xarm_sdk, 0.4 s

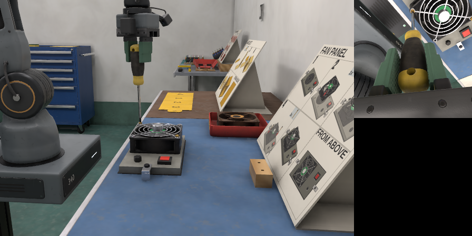R 335 55 231, 0 -1 -100, 89 -45 1, 31. Base. Camera 503 -768 288, -8 97 -25, 100 9 1
arm.set_servo_cartesian([335.2, 55.2, 230.8, 179.7, 0.2, 63.2])
arm.set_gripper_position(283)
base.move(0.0, 0.0, 0.0)

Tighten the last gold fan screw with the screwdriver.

arm.set_servo_cartesian([335.1, 55.2, 226.7, 179.7, 0.1, 38.0])
arm.set_gripper_position(197)
